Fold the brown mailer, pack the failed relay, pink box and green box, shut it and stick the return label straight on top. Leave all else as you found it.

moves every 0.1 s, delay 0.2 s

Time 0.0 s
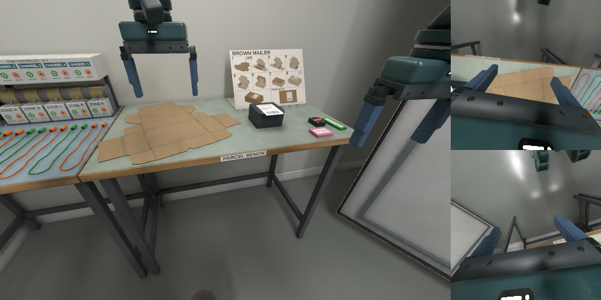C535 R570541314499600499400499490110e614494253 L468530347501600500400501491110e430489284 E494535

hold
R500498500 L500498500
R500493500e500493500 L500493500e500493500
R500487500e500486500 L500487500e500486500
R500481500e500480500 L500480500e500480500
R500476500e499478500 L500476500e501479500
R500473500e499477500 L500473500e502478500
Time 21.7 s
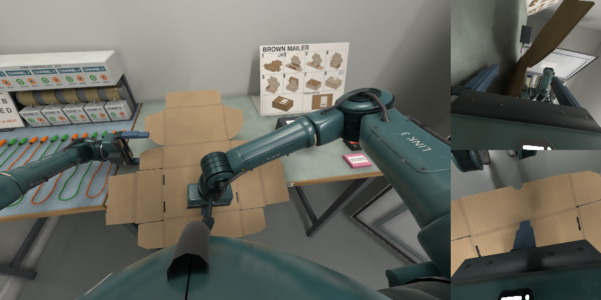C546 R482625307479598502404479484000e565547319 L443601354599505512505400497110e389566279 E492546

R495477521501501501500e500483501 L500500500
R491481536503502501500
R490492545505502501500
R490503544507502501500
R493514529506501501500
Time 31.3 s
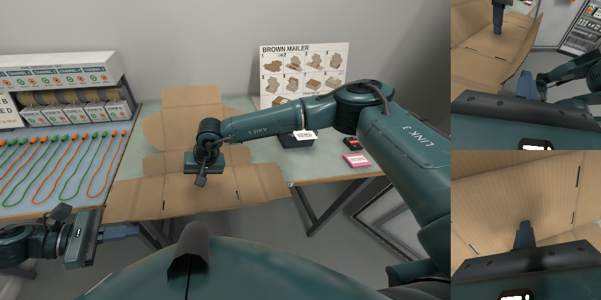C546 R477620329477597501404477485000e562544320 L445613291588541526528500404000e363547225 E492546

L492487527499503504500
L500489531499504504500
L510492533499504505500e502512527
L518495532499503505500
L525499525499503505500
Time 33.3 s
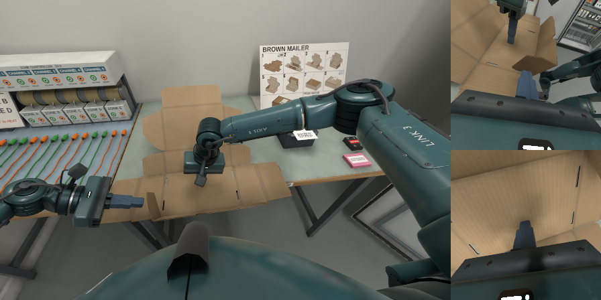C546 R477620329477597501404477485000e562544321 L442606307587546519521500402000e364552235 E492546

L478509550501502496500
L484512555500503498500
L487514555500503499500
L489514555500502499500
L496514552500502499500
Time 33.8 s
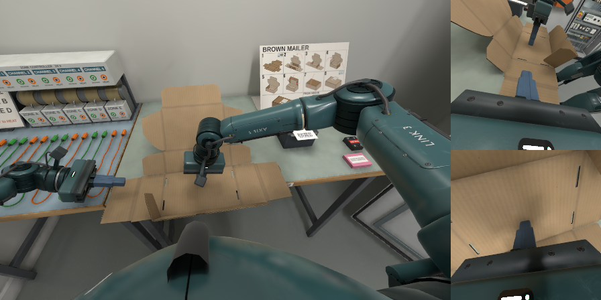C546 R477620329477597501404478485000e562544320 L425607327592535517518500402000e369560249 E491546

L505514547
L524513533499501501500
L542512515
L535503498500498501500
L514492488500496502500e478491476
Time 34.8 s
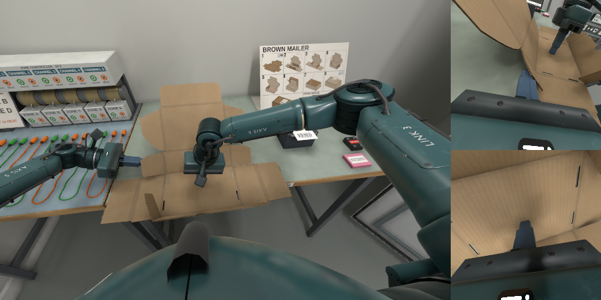C546 R477620329477597501404477485000e562544320 L436609344590537521523500403000e376565262 E492546

L538498493498490503500
L536504504498490503500
L531509512499490503500
L521510514499491503500
L512509511499494502500
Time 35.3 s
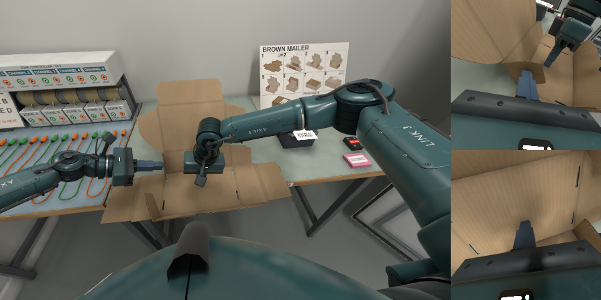C546 R477620329477597501404478485000e562544321 L452606338582544537541500409000e371559256 E492546

L506505506499497501500
L501503502
L488496493500505498500
R503514496 L473490484501512496500
R503505496 L459491488502515495500
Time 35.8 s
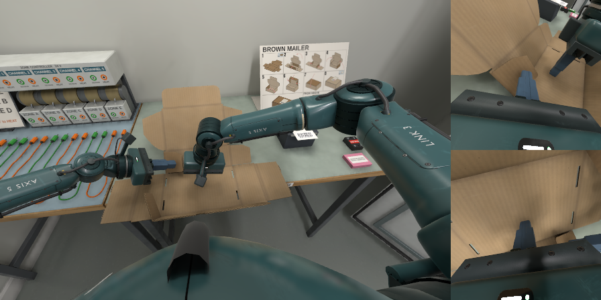C546 R477620329477597501404477485000e562544320 L458608342576547544550500413000e373558262 E492546

R504493496499501498500e501491500 L452496500502514495500
R507473496499508499500e507478501 L441498509502506495500
R509456497500516500500e513471499 L431496511502497496500
R508465496500515500500 L448498506501495498500
L477497504501497499500
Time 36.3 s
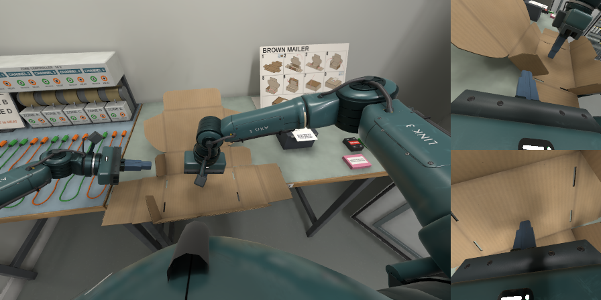C546 R479616327478598501403479490000e563540320 L437606340587539530533500406000e371562253 E492546

hold
hold
hold
R500500500
hold
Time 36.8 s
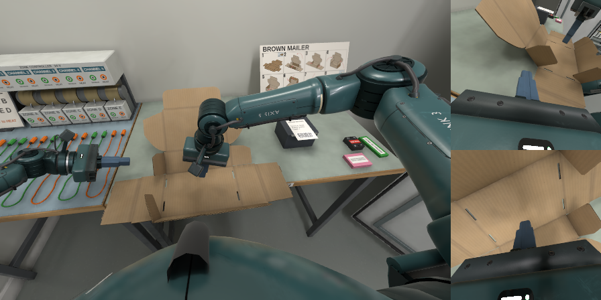C546 R481606327479598504402479502000e566534320 L423604342586537535537500407000e370561251 E491546

hold
hold
hold
L500500499
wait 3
R505493491497512500540 L492499491503500503540
R509485481493524501540 L484497483507500506540
R511480477491530501540 L479496478509499508540
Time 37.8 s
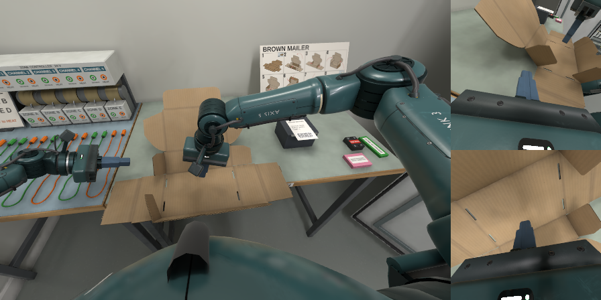C546 R481606327479598504402479502000e566534320 L424604342586537535537500407000e370561251 E492546

R511481477491530501540 L480496479509499508540
R511484478491530501540 L480496480508499508540
R510486478491530502540 L480496480508500508540
R510491479491530501540e512491496 L480496479509500508540
R510496479491530501540e510493496 L480496479509499507540
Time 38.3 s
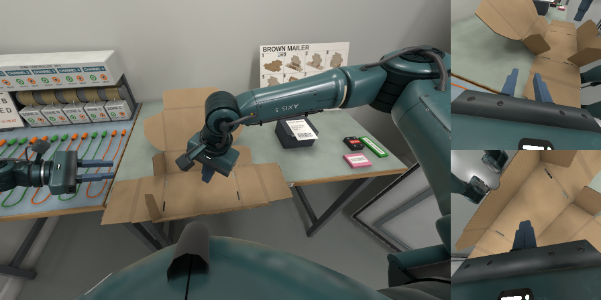C546 R486597316479598501416481550004e572530318 L414603332580543542538518409037e365554238 E492546

R509500479491530501540e509498497 L483501480507499506540
R509503480491530501534 L485506480506500506540
R509508481491530501500 L486509479506500506537
R508515481492529501500 L487511479506500505500
R506528486494521501500 L492516482504500503500
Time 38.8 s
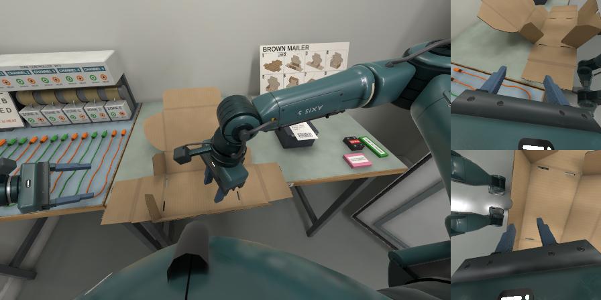C546 R491595306476597497455491589049e578528316 L404602322574546549535536413082e363545226 E492546

R504540492496512500500 L499522486
R502546497498505500500 L502526488
R500542499 L502525489500500500500
R500526500 L501516492
R500510500 L500506497
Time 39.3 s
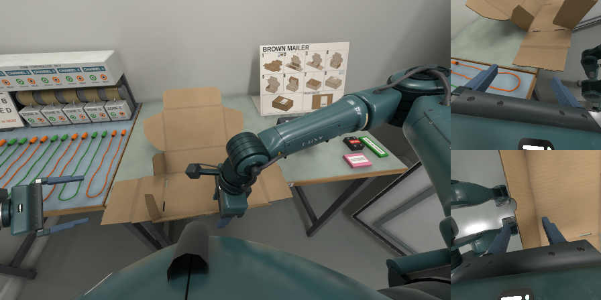C546 R494611299474597496485500599065e579538316 L401612313571547552533542416110e363543222 E491546

hold
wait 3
L500500500
hold
hold
R499500500506501501460e496497501 L499501500
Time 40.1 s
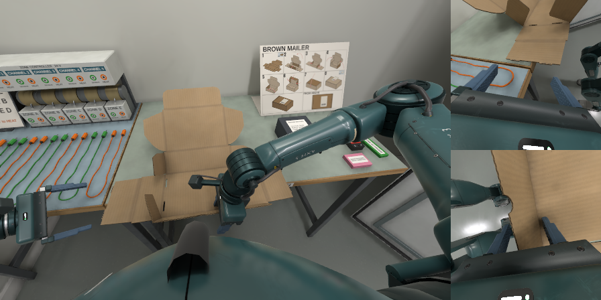C546 R494618299474597496485500599065e579542316 L401616311571547552533543416110e363544223 E492546

R499501501511501502460 L501503501
R498501502515500502460 L511506507
R499502505515500502460 L523509514
R498500507514500502460 L530506518
R499499508511500502463 L528502517
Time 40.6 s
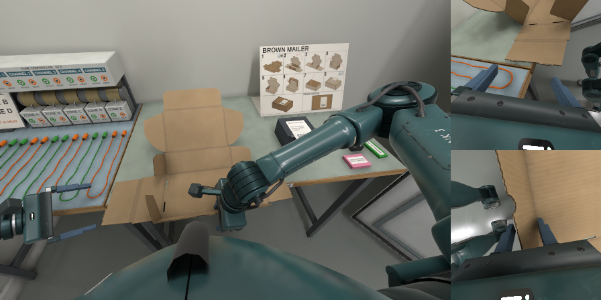C546 R493619300472595512486483598042e577543317 L404618313571547552534542416110e363546224 E491546

R499498507506500501500 L518493511
R499499507 L508486505
R499499505 L503479502
R500500504 L502478505499500498500
R499500509e501493501 L499488521491497488500
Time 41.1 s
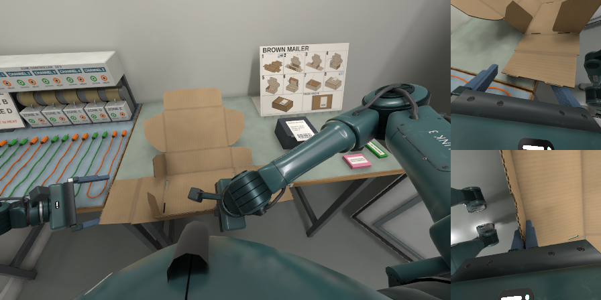C546 R493618304470592525487471595003e576544317 L414616318571547552533542416110e364550228 E492546

R498501515 L496501539482494478500e505527535
R497500519 L498506558481495477500
R497500520 L503503569485498483500
R498501515 L515503561487502488500
R498500507 L524500548489505491500
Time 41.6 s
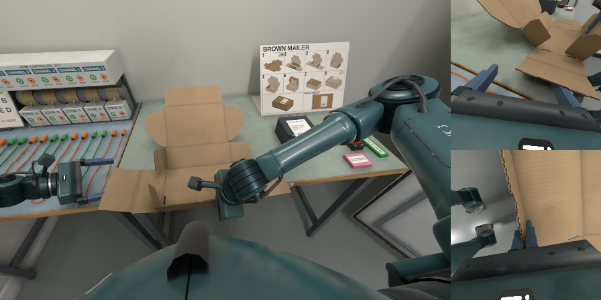C546 R492617310470592524488471595003e577541317 L414611337580537547545513412110e366556240 E492546

R499500502 L532498531491507492500
L536496519493508491500
R499501500495498499500 L537494511495509491500
R499500500490498498500 L535491508497509491500
R499500501486498498500 L534489507499509493500
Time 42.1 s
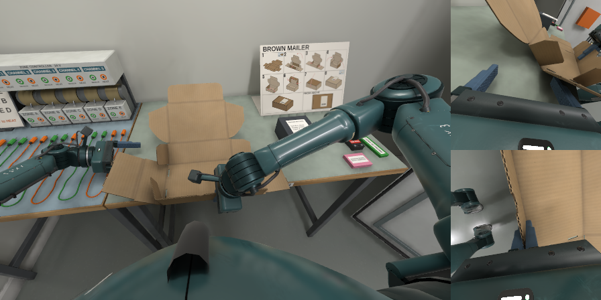C546 R492617314471592525489471595003e577540317 L426611355590531532536491407110e380566267 E492546

R498500502485498498500 L533490504501509495500
R498500502485498498500 L527487493501509496500e505497506
R498500502488498498500 L520482479500508496500e489492492
R498500501493499499500 L514473468502508498500
R499500500497501499500 L511470464504507500500
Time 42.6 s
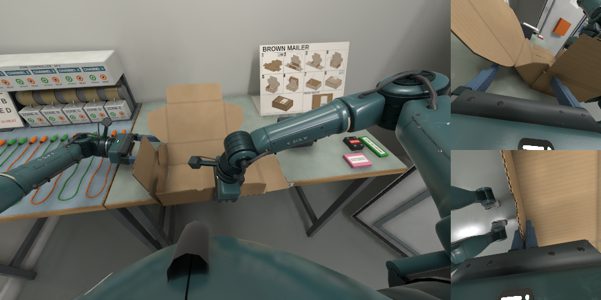C546 R491617314473596500486496599003e577539317 L443603355597519513516485402110e389568277 E491546

L510473463506503500500
L509482466507499500500
L509493476506494500500
L511502488505490502500
R500500501 L514512497502489506500
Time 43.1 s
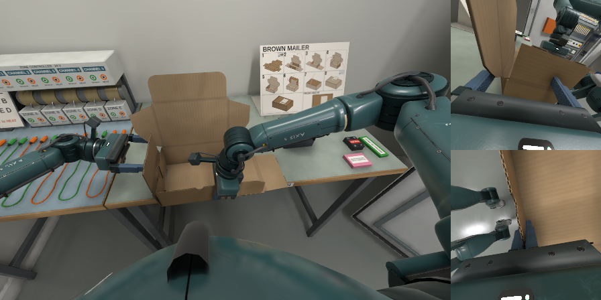C546 R491617315473596497486500599003e577539317 L448591338598518510511493401110e376562264 E492546

L514518501498490511500
L512523504490489512500
L508524506485488511500
L506521507484488509500
L503518507484488509500
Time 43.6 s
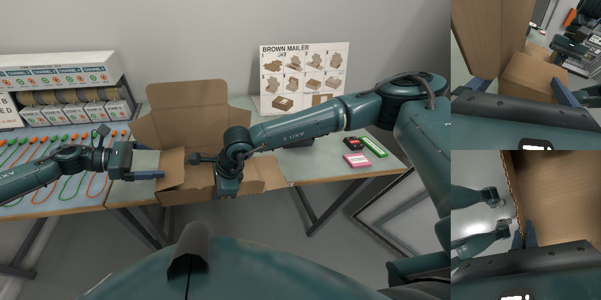C546 R491617315474596496486500599003e577539317 L454597337591532527532490406110e372560257 E492546

L500515507485486507500
L496513508486484504500e500480509
L493511508487482505500e499474508
L491508507488482508500
L492505502491484508500
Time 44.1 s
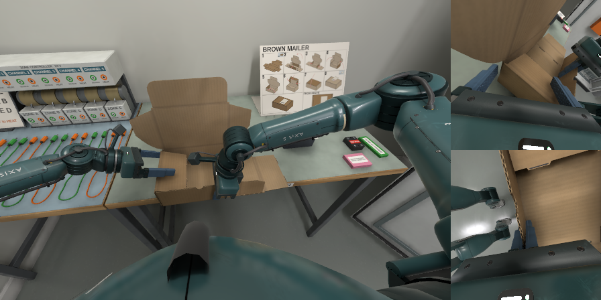C546 R491617315474597497487500599003e577539317 L455605340579550536555470422110e372552261 E492546

L494503497494487507500
L497503494495489507500e510456516
L497502493495491507500e519447522
L496502495496494505500e518456518
L495502498498497503500e511476509
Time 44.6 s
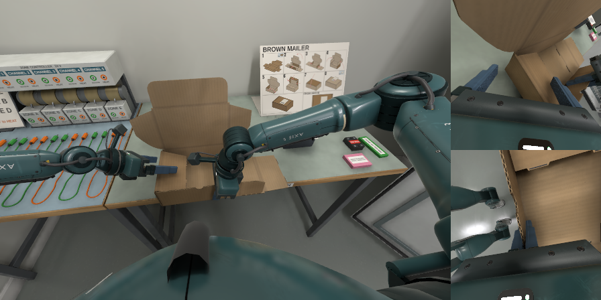C546 R491617315474597497487500599003e577539317 L452607339562563546575468442110e374534267 E492546

Le504493503
Le501499501
Le500500500
hold
hold
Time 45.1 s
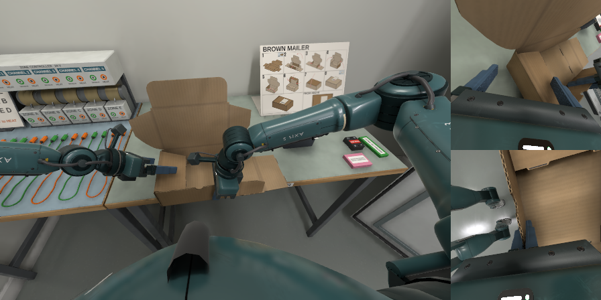C546 R491617315474597497486500599003e577539317 L451606338558566547579469446110e379522272 E492546

hold
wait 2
Le500500500
Le498502498
Le495509496
Le492514493
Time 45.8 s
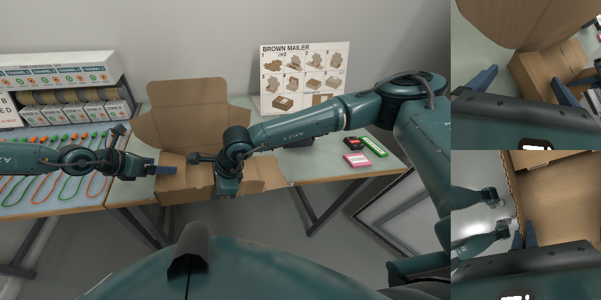C546 R491617315474597497486500599003e577539317 L451606338558567547579469446110e378522272 E492546

Le490518490
Le490523489
Le490524488
L499502500500499501500e493523491
Le493523490
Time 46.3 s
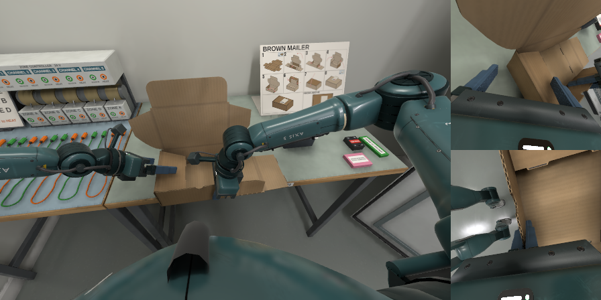C546 R491617315474597496486500599003e577539317 L451606338558567547578469446110e374529268 E492546

Re500501501 Le495523490
Le496524490
Le497523491
L501500499499498503460e500518496
L504499496497493509460
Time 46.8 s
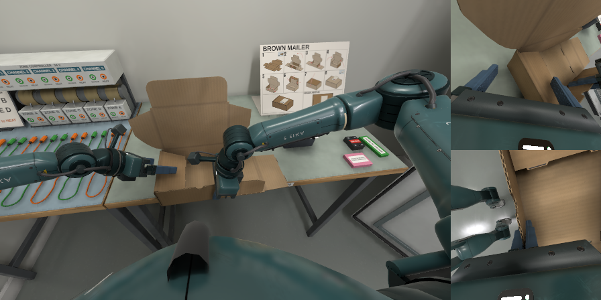C546 R491617315474597496486500599003e577539317 L451607338558567547579469447110e371542262 E492546

L504495496495488514460
L503494498495485515460
L501496500494484515464
L501498500493482513500
L501501500492480511500
